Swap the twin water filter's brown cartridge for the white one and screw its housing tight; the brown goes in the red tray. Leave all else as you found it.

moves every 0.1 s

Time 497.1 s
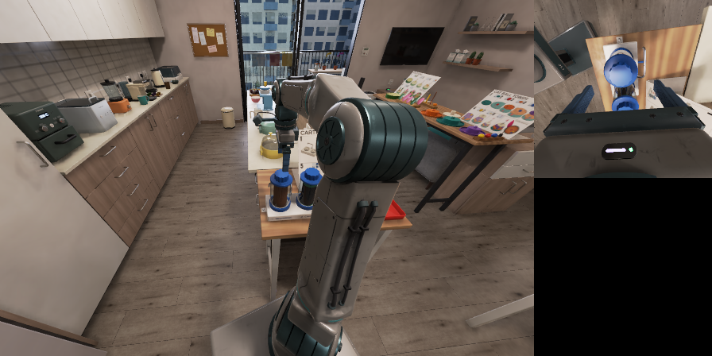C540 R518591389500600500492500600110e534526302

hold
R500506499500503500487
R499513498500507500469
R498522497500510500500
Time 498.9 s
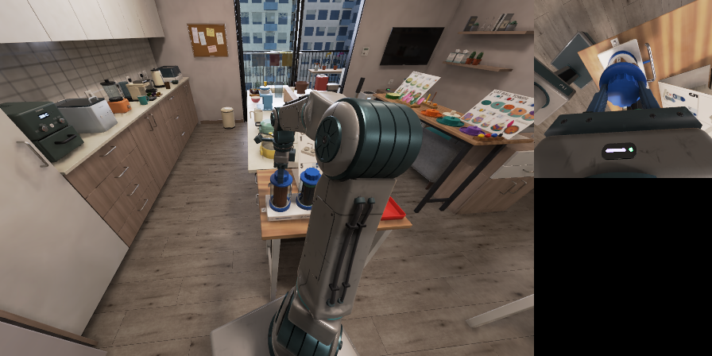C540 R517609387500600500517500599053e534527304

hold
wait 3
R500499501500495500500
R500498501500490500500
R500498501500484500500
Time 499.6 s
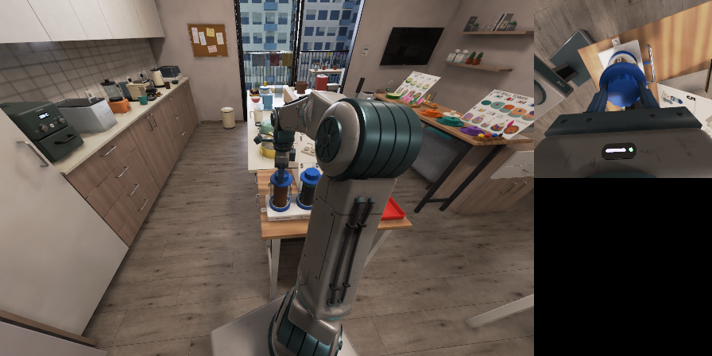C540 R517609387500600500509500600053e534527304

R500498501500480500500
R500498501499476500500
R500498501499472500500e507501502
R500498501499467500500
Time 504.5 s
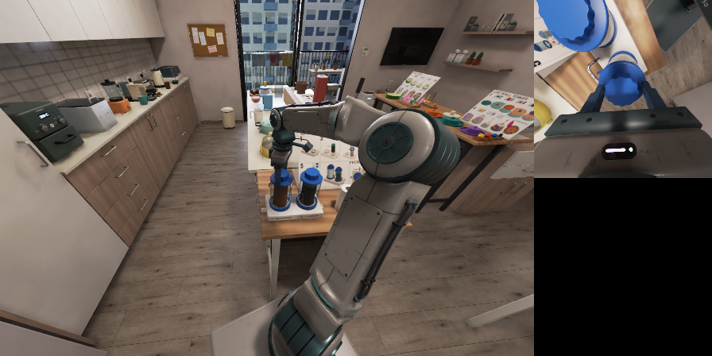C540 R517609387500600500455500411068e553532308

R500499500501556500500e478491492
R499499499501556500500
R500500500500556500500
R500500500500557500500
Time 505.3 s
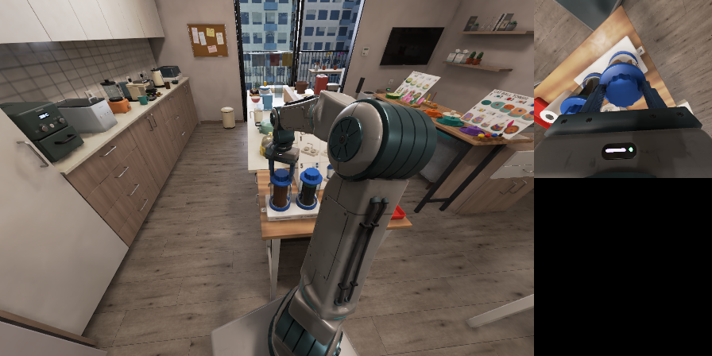C540 R517608387500600500414500552068e539527304

R500500500501556500500
R500500500501556501500e495499499
R500500500501557501500
R500500500500557500500
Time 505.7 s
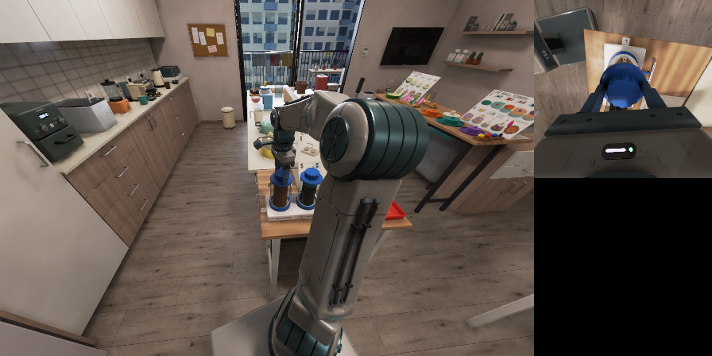C540 R517609387500600500480500598068e536527303

R499499500500556500500
R500500500501556500500
R501500500501553500500
R500500500500534500500
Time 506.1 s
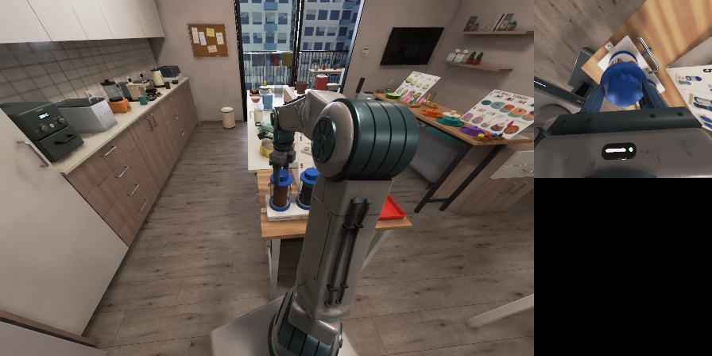C540 R517609387500600500556500583068e533526303

R500500500500513500500
hold
R500499500500499500460
R500500500500499500460
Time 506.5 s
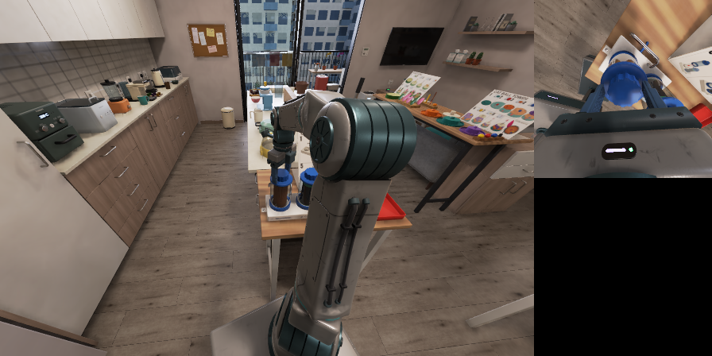C540 R517608387500600500566500576068e532526303

R500500500500500500460
R499500498500500500490
R499500498500496500490
R499500499500478500490e505500500
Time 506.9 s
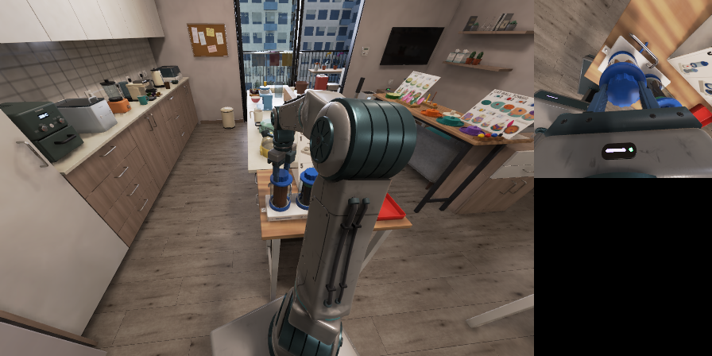C540 R517608387500600500564500577053e532526303

R499500499500458500500
R499500499499447500500
R499500499499445500500
R499500499499445500500
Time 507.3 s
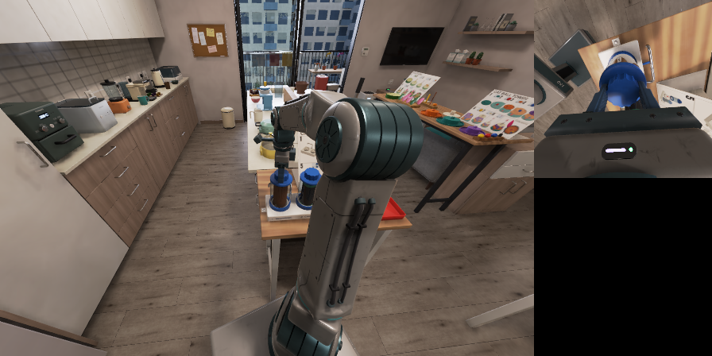C540 R517608387500600501501499600053e534526303

R499500499499445499500e509502502
R499500499499445499500
R499500499499445499500
R499500499499445499500
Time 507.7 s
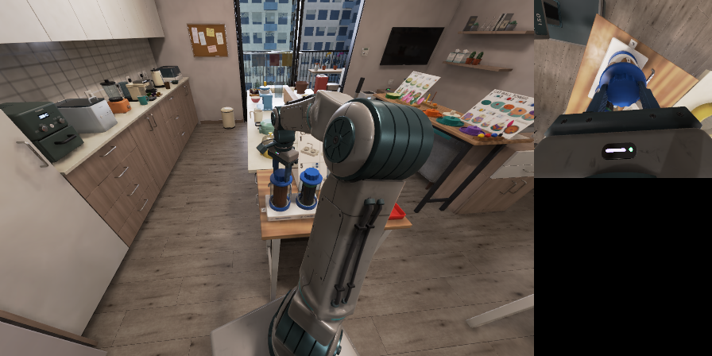C540 R517608387499600501429499571053e537527303

R499500500499446499500e511503504
R499500500499446498500
R499500500499445498500
R499500500499445498500e513504505
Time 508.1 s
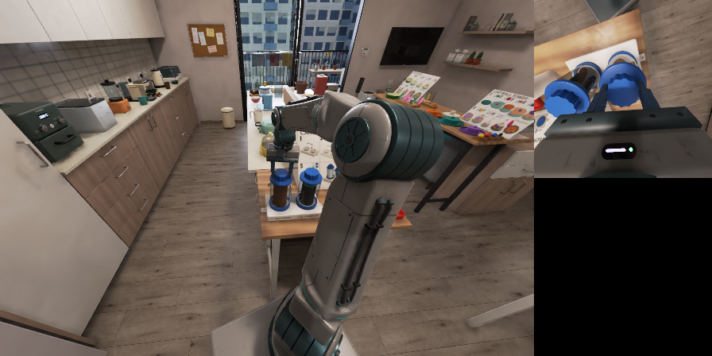C540 R517608387498600500400498499053e542528304

R499500500499445498500
R499500500500445498500e517506506
R499500500500445498500
R498500500500445498500
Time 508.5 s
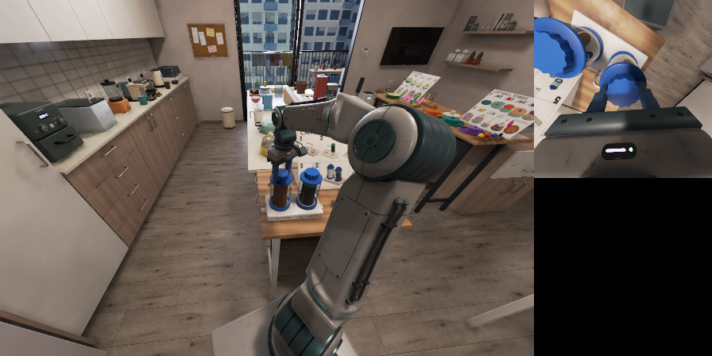C540 R517608387498600500430499428053e549530306

R498500500500445498500e521509508
R498499500501445498500
R498499500501445498500
R498499500501446499500e526515511
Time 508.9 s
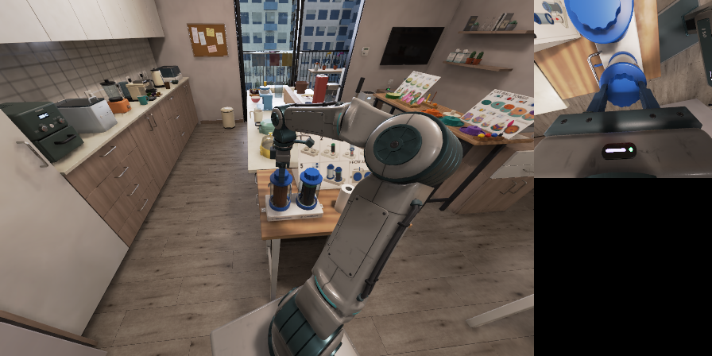C540 R517608387499600499503499400053e558535310

R498499500501446499500
R498499500500445499500
R498498500500445499500
R499498499500445499500
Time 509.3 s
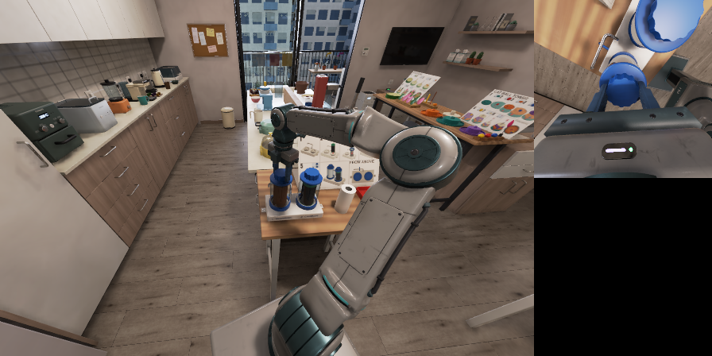C540 R517608387500600500573500432053e569542316

R499498499500445499500e523525517
R499497499500446499500
R499496499500446499500
R499495499500445499500
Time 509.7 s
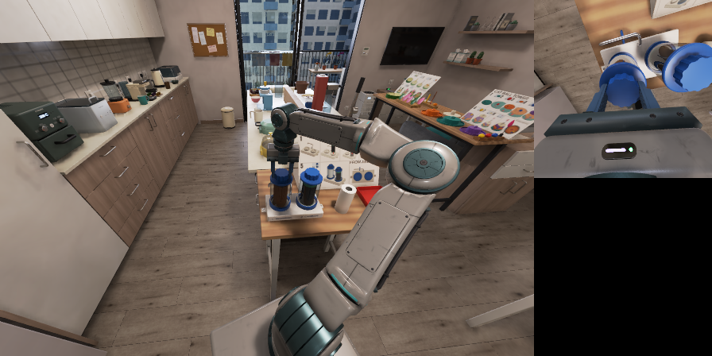C540 R517608387499600500600501504053e578553322

R500494499500449499500
R500494499500468499500
R500494499500488499500
hold
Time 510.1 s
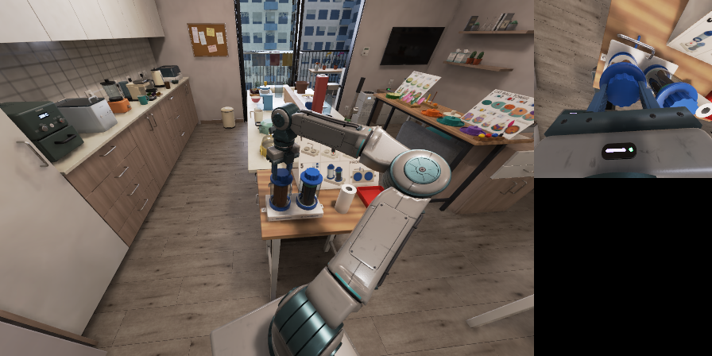C540 R517608387499600500586501551053e582559326

hold
R500495499500500499515
hold
R500495499
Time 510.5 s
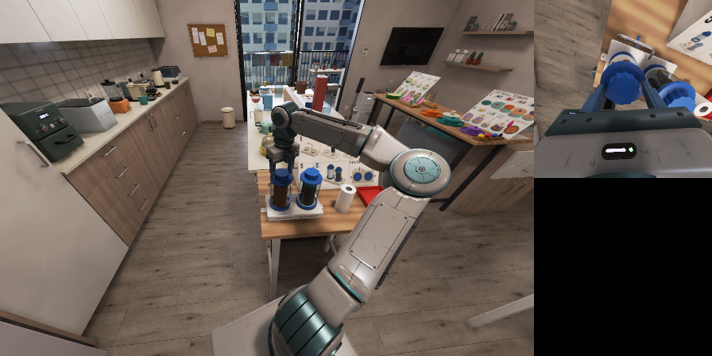C540 R517607387499600500586500551068e582559327

hold
R501502500500504499500
R500502500500523500500
R500502500500544500500e490482489
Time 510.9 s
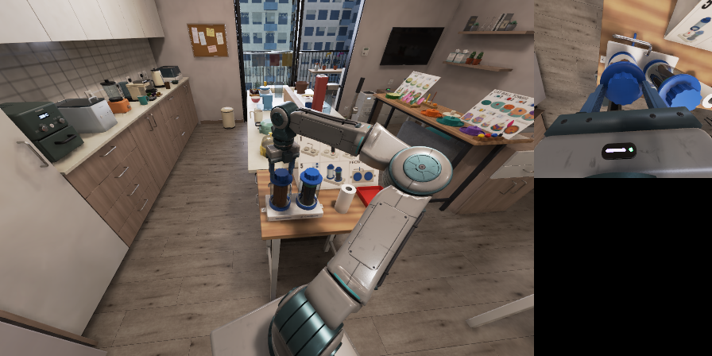C540 R517607387500600500595500531068e580557325

R500502500500555500500
R500502499500557501500
R499501499501557501500
R499500500501557500500
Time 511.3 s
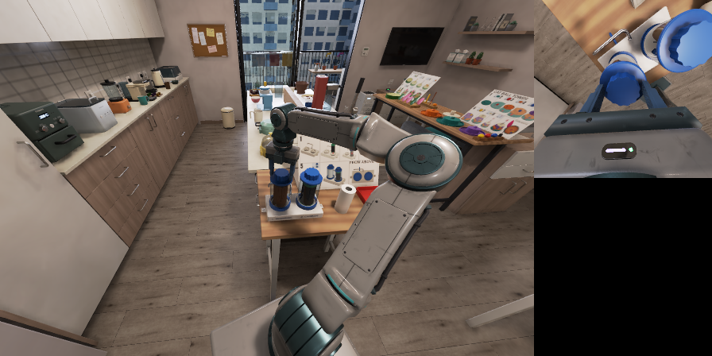C540 R517608387500600500587500450068e573547318

R500500500500557500500e476478485
R500500500500557501500
R500500500501558501500
R499500500501558500500
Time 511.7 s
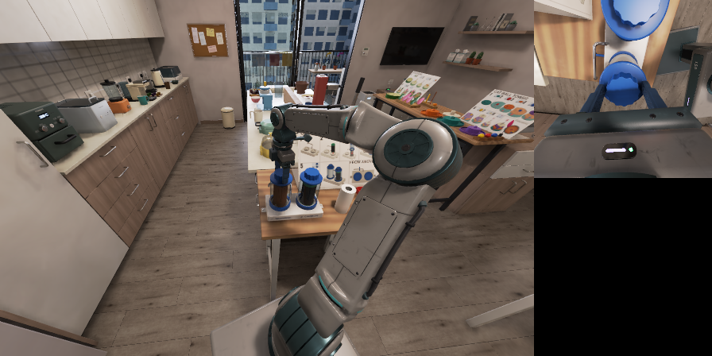C540 R517608387500600500520500402068e562537312

R499500499500557500500e474484489
R500500500500557500500
R501500500500557500500
R500500500501557500500e477491492
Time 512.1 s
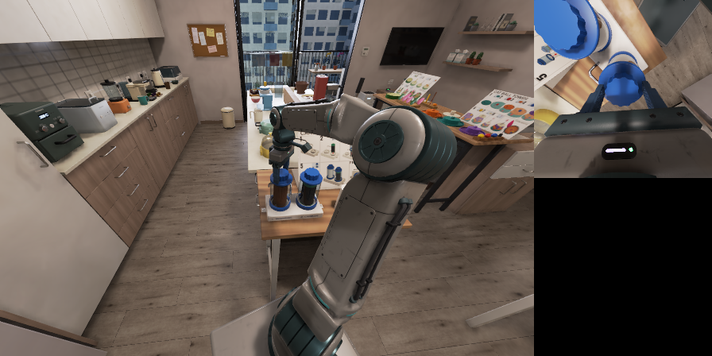C540 R517608387500600500441500419068e551531308

R500500500501557500500
R500500500501557501500
R500500500501557500500
R500500499500557500500e488496497
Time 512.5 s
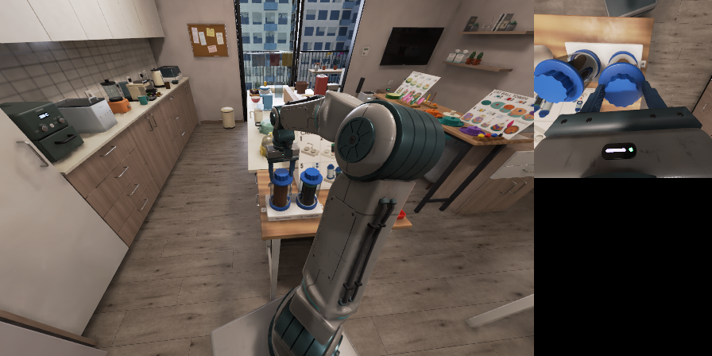C540 R517608387501600500401501489068e543528305

R500500500500557500500
R500500500501558500500
R499500500501558500500
R500500499501557501500e493499498
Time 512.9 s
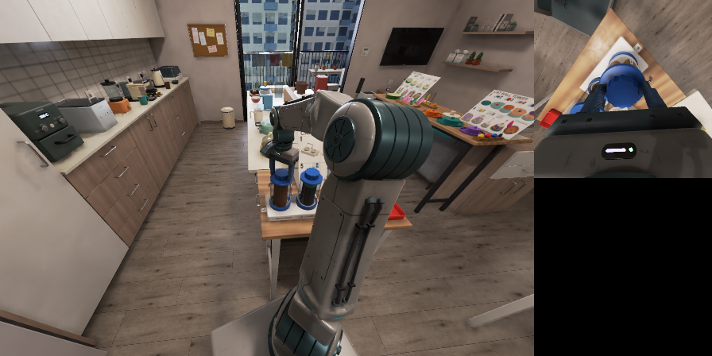C540 R517608387500600500426500567068e538527304

R501500500501557501500
R501500500500557500500
R499499500500557500500
R500500501501558500500
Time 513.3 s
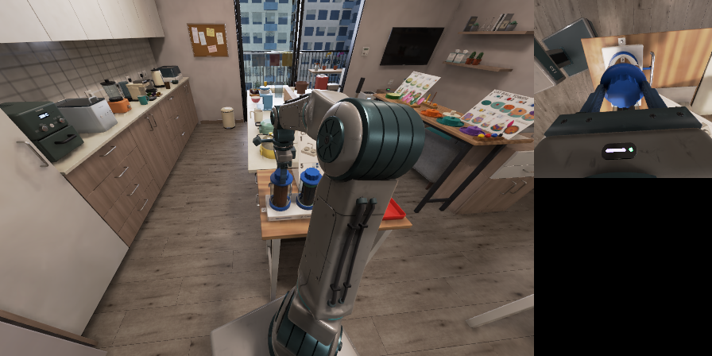C540 R517608387500600500499500600068e535527303

R501500500501558500500
R499500500501557500500
R499500500500557500500e498500500
R500500500500554500500
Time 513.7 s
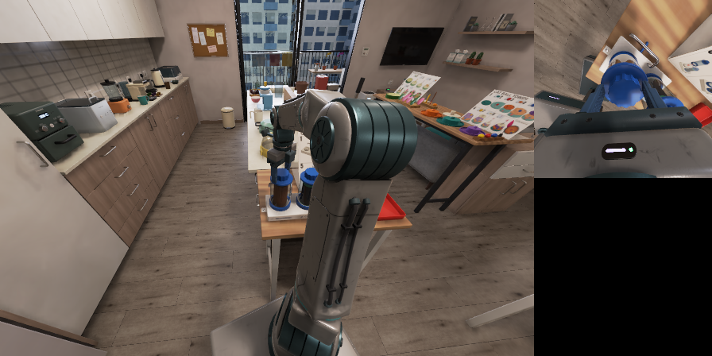C540 R517608387500600500574500568068e532526303

R501500500500534500500
R500500500501513500500
hold
R500500500500500500460
